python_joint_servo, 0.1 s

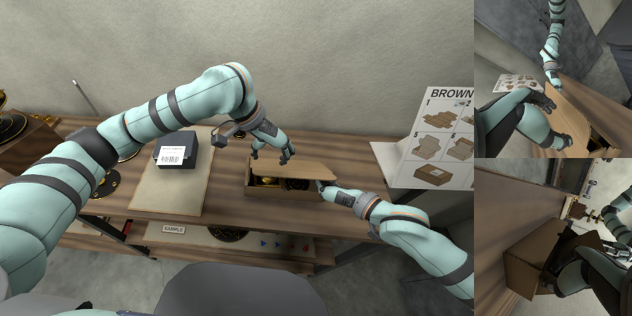R joints -2 55 -24 127 45 -25 -58, 411 -205 81, 88 0 -47, 1 100 4, 0, tips 13 31 103, 16 41 104, 4 43 104. L joints 63 30 -47 107 105 -91 9, 393 -37 188, 7 1 -100, 9 100 1, 50, tips 13 -8 105, 18 -71 106, 3 -71 105. Torso joints 307. Base. Head 6 50. Camera 101 6 577, 59 7 -81, 10 -99 -1
right.servo_j([-0.031, 0.961, -0.425, 2.222, 0.788, -0.437, -1.006])
right.gripper.move(0.000)
right.move_thumb(0.013, 0.031, 0.103)
right.move_index(0.016, 0.041, 0.104)
right.move_middle(0.004, 0.043, 0.104)
left.servo_j([1.102, 0.523, -0.825, 1.870, 1.828, -1.590, 0.152])
left.gripper.move(0.050)
left.move_thumb(0.013, -0.008, 0.105)
left.move_index(0.018, -0.071, 0.106)
left.move_middle(0.003, -0.071, 0.105)
torso.move(0.307)
base.move(0.000, 0.000, 0.000)
head.move(0.105, 0.872)

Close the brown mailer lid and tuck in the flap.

right.servo_j([-0.029, 0.960, -0.427, 2.221, 0.788, -0.437, -1.007])
right.move_thumb(0.016, 0.051, 0.095)
right.move_index(0.017, 0.027, 0.096)
right.move_middle(0.004, 0.041, 0.103)
left.servo_j([1.115, 0.433, -0.863, 1.774, 1.809, -1.561, 0.148])
